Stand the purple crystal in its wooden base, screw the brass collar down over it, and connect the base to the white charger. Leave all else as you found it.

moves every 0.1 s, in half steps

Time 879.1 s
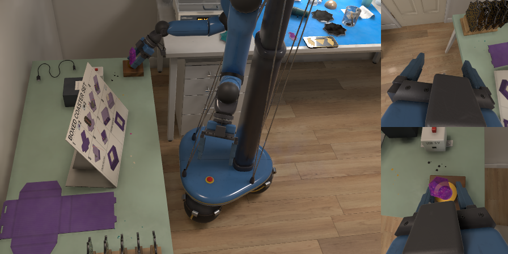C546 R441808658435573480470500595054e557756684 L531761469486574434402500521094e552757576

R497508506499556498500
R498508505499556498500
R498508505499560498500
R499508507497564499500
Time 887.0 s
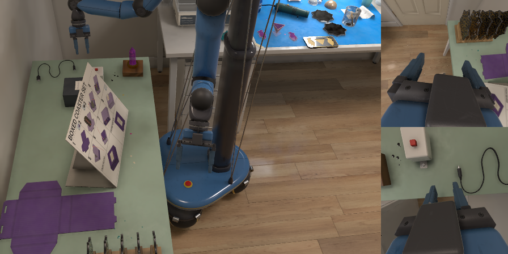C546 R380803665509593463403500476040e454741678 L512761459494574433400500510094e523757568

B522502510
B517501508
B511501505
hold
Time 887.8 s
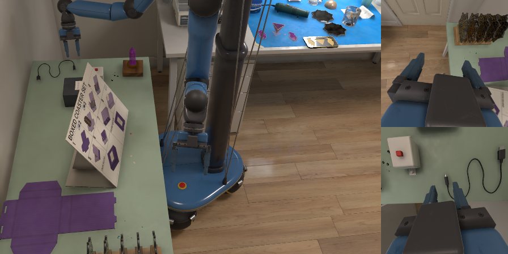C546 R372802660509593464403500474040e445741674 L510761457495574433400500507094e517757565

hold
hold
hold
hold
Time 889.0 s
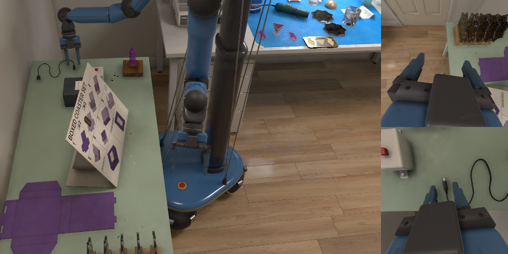C546 R371814657510593464404500473040e442739673 L509761457495574433400500507094e516757565

R499520498
R502514499
R502508499
R500504500
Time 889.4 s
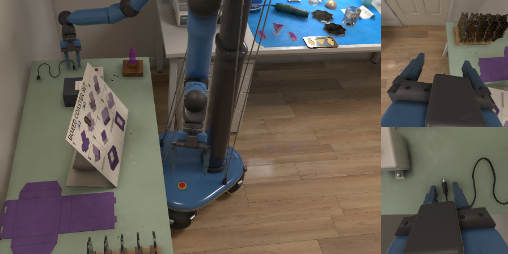C546 R371817657510593464404500473040e441739673 L509761457495574433400500507094e516757565

hold
hold
R500500500500500500460
hold
hold
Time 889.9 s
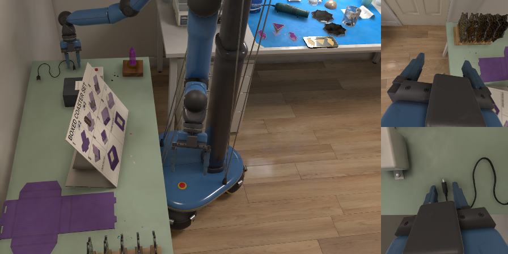C546 R371818657510593464404500473032e441738673 L509761457495574433400500507094e516757565

hold
hold
hold
R500498500 L498500501500500500460
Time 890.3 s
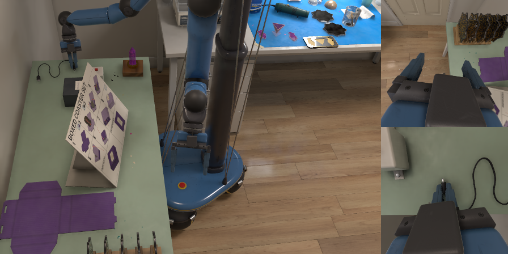C546 R371817657510593464404500473010e441738673 L509761457495574433400500507094e516757565

R500494500 L489500506500502500460
R503488501 L479500511502506499460
R505478502502504499500 L460500522504512500500
R506470503504510498500 L438498533507516501460
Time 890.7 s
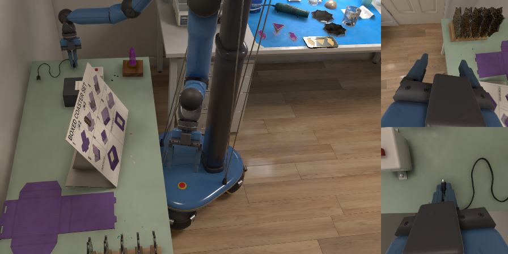C546 R372814657509593464403500475010e443740673 L502761460491576435401500514070e517757567

R512466505507520496500 L416498543507522501460
R520462507508530493500 L401500552507526501460
R527462508510542493500 L392500556509530500460
R533466511514552492500 L385498560508532502466
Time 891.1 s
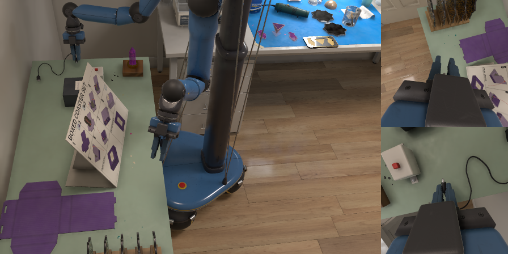C546 R376806659504595470400505502010e452745672 L480761472479579443406499533013e518757568

R536470512514556492500 L383498561506532503500
R537470514512558493500 L385498560506532503500
R537470514511560494500 L383498561505532504500
R537470514509562495500 L383498561503532505500
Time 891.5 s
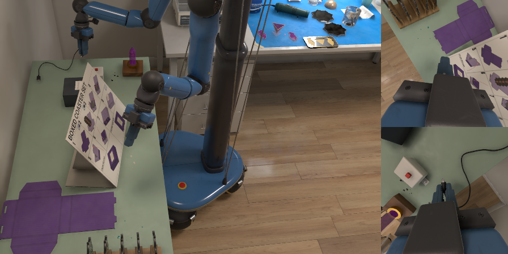C546 R384799662496598479412507547010e464751671 L454761486465581452416496554000e518757566

R536470517510562497500 L389498564503534505500
R537470514509562500500 L398500569504532507500
R537468514507562501500 L415502578505530504500
R537468514505562502500 L438506591505530502500
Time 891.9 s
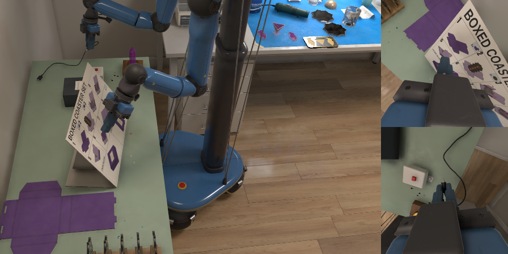C546 R393792665488599489444503583010e475754670 L433761502453581464431493572000e515757563

R537470514505562504500 L463510604507528501500
R541472517503562505500 L485514615508526498500
R546478518502562508500 L500518623509526495500
R553488519504560512500 L510520627512526496500
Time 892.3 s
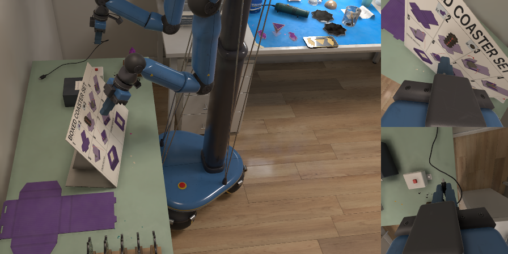C546 R402786669479598499488499599010e487756670 L431765528450584478446490584000e522756567

R564502522506558515500 L513520629512526498500
R573514526506558519500 L512520628513524500500
R583524528507556521500 L510520629517518502500
R590530528508552523500 L507520630522514504500
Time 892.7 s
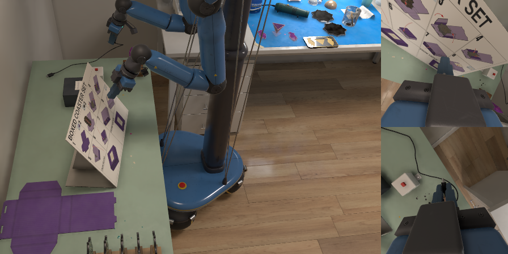C546 R419790675468594515532495595010e512755670 L433769556447585495459480589000e534755566

R593528525504542520500 L501518632529508507500
R593524516500528513500 L498518631535502510500
R591518505497514504500 L496520632539498513500
R592512498495500496500 L494520631541496512500
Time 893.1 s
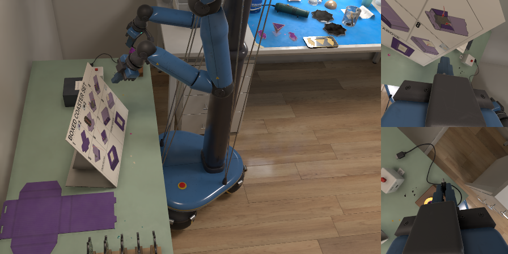C546 R440795678464591521548499587010e538746675 L432774585441579516463455581000e541753559

R587506489494488489500 L493520629541498508500
R582504483492478486500 L494524628539504504500
R572510482492472486500 L495532625530512497500
R560516481493470492500 L494540619521522493500
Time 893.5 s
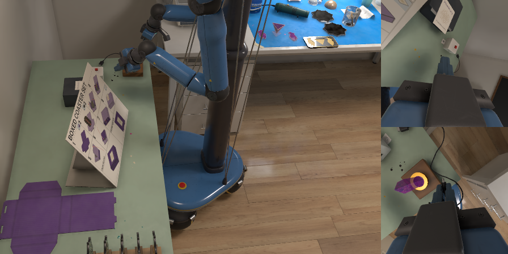C546 R457797674470595511532499595010e553736675 L431780613442572537467437570000e536754554

R547522481496468497500 L494548615514532488500
R538528482498468501500 L498554610509542484500
R531532481498468505500 L499558607508548485500
R526530481500468509500 L499558603508550486500
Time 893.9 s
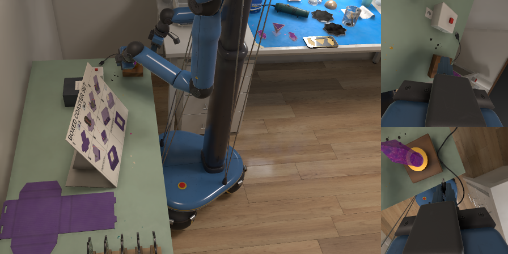C546 R465803670466594502508501600010e562728674 L431792637465574557482435574000e521756561

R521526484502472508500 L499556591509546488500
R516522487501478506500 L499552578510538493500
R510514490500484504500 L497546561509528495500
R508508493499490503500 L497540545507518496500
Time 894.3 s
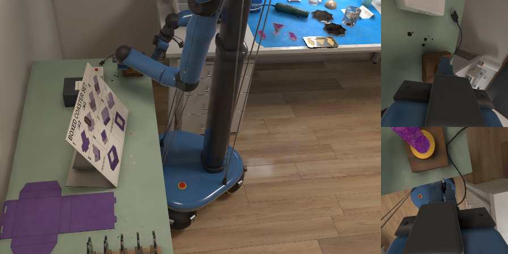C546 R469807668462592497492500600010e565724677 L431804653486572568498431572000e508756569

L498532526504510498500
L498524513
L497516506
R500500500e500500516 L497510504
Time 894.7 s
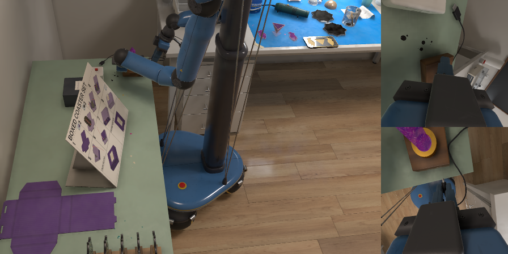C546 R469807667462592497492500600010e566724673 L430809656488571569499430572000e504755572

hold
L501502502
hold
hold
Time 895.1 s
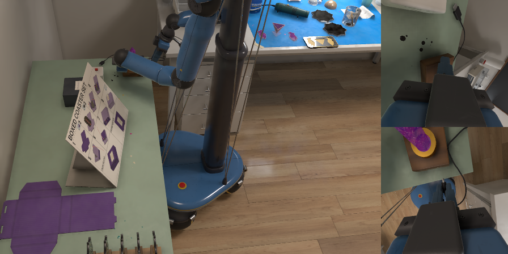C546 R469807668462592497492500600010e566724674 L430809656488571569499430572000e504755572

hold
hold
L500502500
L500508500
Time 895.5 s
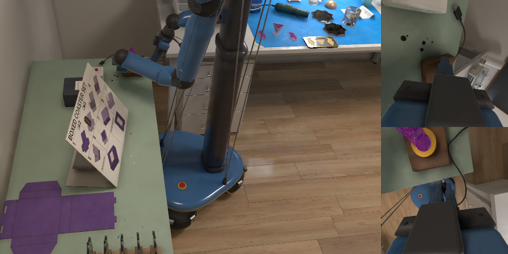C546 R469807668462592497492500600010e566724674 L430810656488571569499430572000e504755572

L500512500
L500516500
L500520500500500500500
L500522500
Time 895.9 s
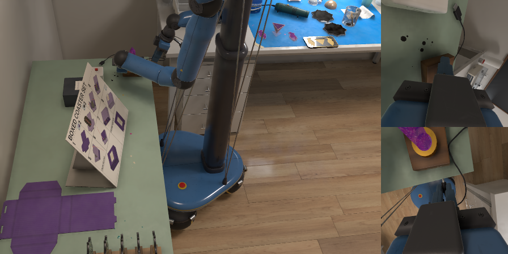C546 R469807667462592497492500600010e566724674 L430810656488570571500429570000e503755572

L500524500
hold
hold
hold
R498504496e487502585 L500526500
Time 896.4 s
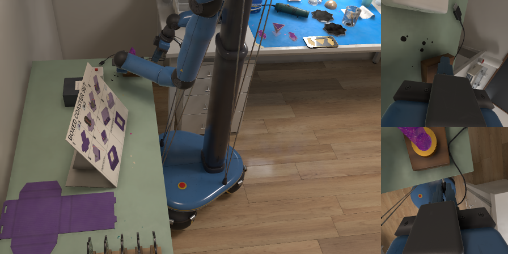C546 R469807667462592497492500600010e566724674 L430810656488569571500428570000e503755572

R495508491e465506653
R492512489e438512659
R490516485e416516639
R489516483
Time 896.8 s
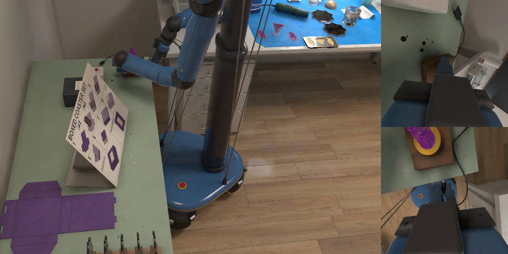C546 R469810664462592497491500600010e553726707 L430810656488569571500428570000e503755572

R490514481
R487518475
R481520474501502497500
R483516482
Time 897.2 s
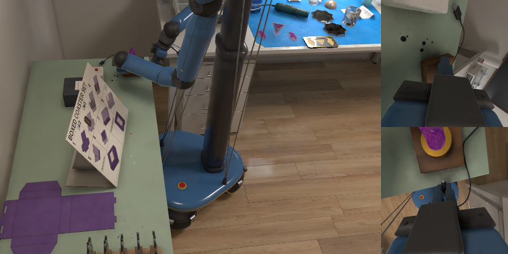C546 R466814659462592498492499600010e537731717 L430810656488569571500428570000e503755572

R485508490
R489504497
R491500500
hold
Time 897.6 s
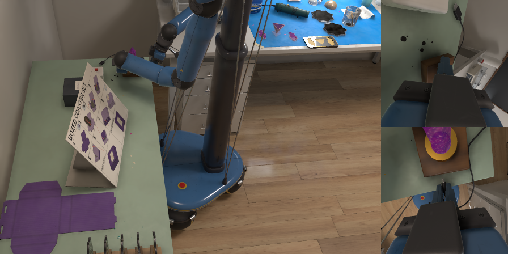C546 R464815658462593498493499600010e538733714 L430810656488569571500428570000e503755572

hold
hold
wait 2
R495502503
hold
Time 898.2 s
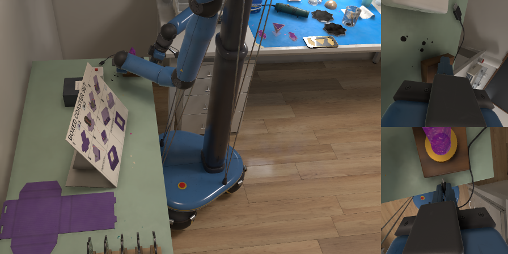C546 R464815658462593498493499600010e538734713 L430810656488569571500428570000e503755572

hold
hold
R494502501
R489502501498500501500
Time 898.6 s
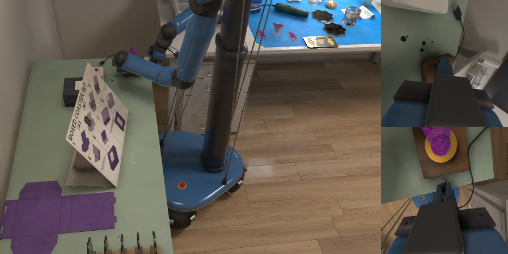C546 R463815658462593498492500600010e539734712 L430810656488569571500428570000e503755572

R488502499
R487502500
R485500501
R487500500
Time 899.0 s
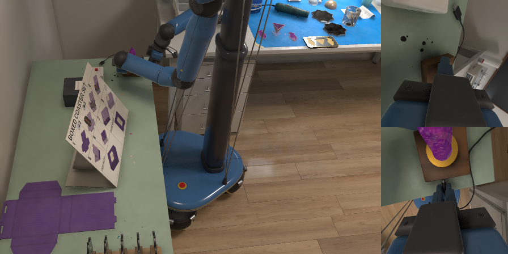C546 R461815657462593497492500600010e542735707 L430810656488569571500428570000e503755572

R485500501
R480500502
R479502500
R478502501
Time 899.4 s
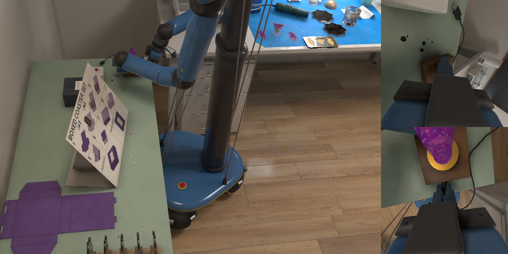C546 R460815657463593497492500600010e543736703 L430810656488569571500428570000e503755572

L500528500
R485500501
R485500501499500503500
hold
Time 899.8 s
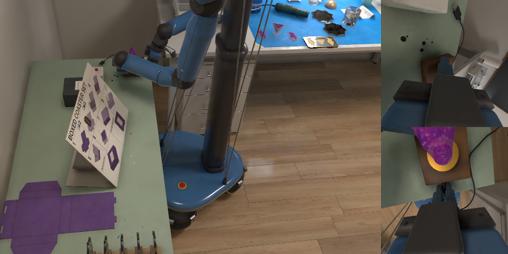C546 R460815657463593497492500600010e544736701 L430810656488569571500428570000e503755572

hold
R488500502
R492500502
R494500501
R496500502
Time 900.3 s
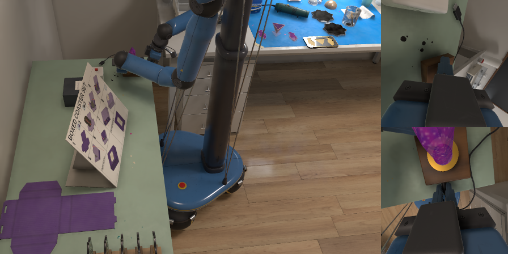C546 R460815657463593497492500600010e543736703 L430810656488569571500428570000e503755572

hold
hold
R496502502500500500521 L498518501497500499500
R496500502 L498508501500500500500
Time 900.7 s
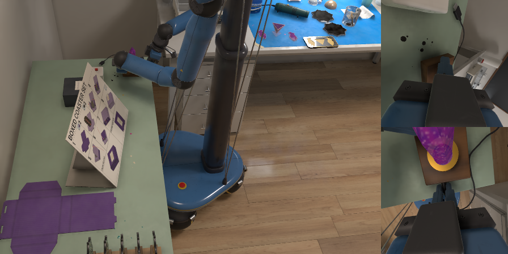C546 R460815657462592497492500600010e543736704 L430810656488569572499428569000e503755572

R499496503 L498502501
R502490504 L500498500
R506480506500502500500 L500486496
R508470511500506500500 L502474487
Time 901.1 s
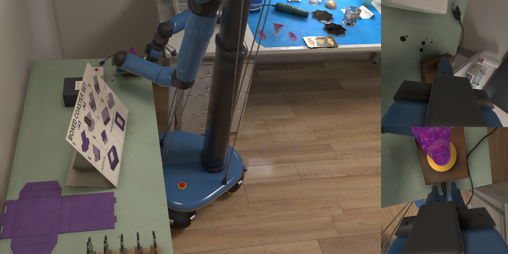C546 R460813658462593497493501600031e544734705 L430808656488569571499428569000e504756572

R510458522501512502500 L505466475501500502500
R506448533502516504500 L507460462500500504500
R499444544502522504500 L513460448494502510500
R484446550503530505500 L519464438490506519500
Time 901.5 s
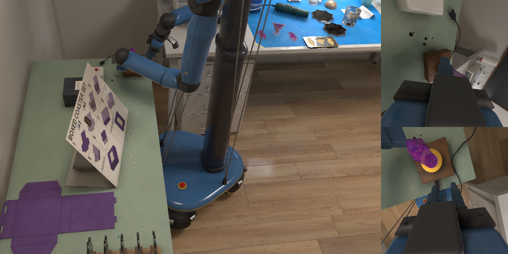C546 R461802665461592502505500600031e554729699 L432800647486570570503429571000e510756567

R464454551504538507500 L525470429484510529500
R446462552505542509500 L532474426478514539540
R427472551507546510500 L537478425469518548540
R413482549508548511508 L541480425464520551540
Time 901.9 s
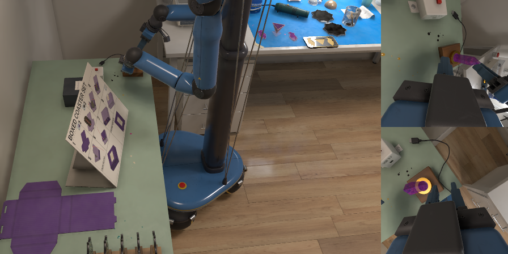C546 R450793676458589518536498593031e553736680 L439794631472575560529447580000e526756559

R409492542507536510500 L543482429462520552540
R416498530509520504500 L541482432463520550540
R429502516509500495500 L534484441466516541540
R440508503506478485500 L526486452472512531527
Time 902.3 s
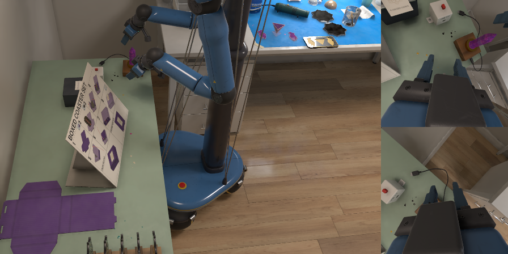C546 R432792683459586530550494586039e535748674 L448789616452575545553485583058e543751547

R450514491505458477500 L519490467481510519500
R456518483504444473500 L510494481489506513500
R463520482501436472500 L505498493
R463520482500432475500 L502500499498500501500
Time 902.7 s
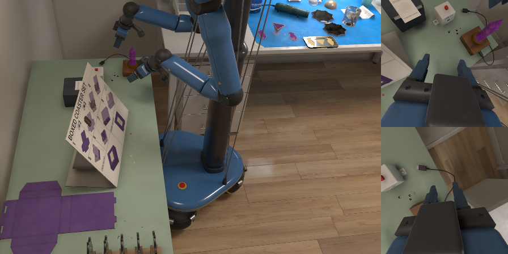C546 R422796680467593518511485598039e520753670 L451788611446574540558499581070e548748542

R464520479498432479500
R464518479497432481500
R464518479494430485500
R464518479493430488500
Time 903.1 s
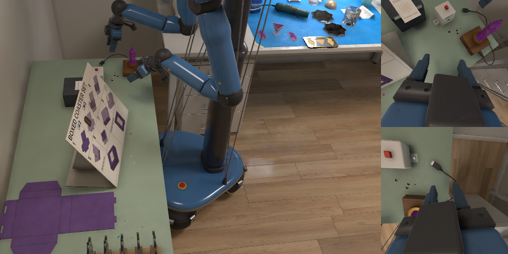C546 R413800675477597500458490590039e506756669 L451788611446574539558499581070e548748542

R464516481491432491500
R465514482490436494500
R472512486491446496500
R477510487492456498500
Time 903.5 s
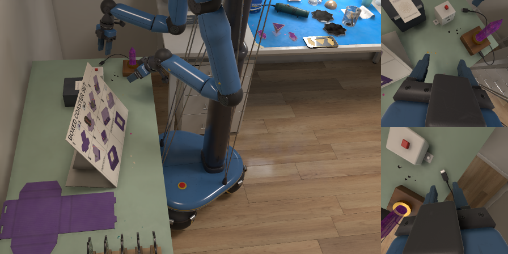C546 R406803671486598484420499560039e493757670 L451788611446574539558499581070e548748542

R485506492494470501500
R491502496496482502500
hold
R499500498500498500500
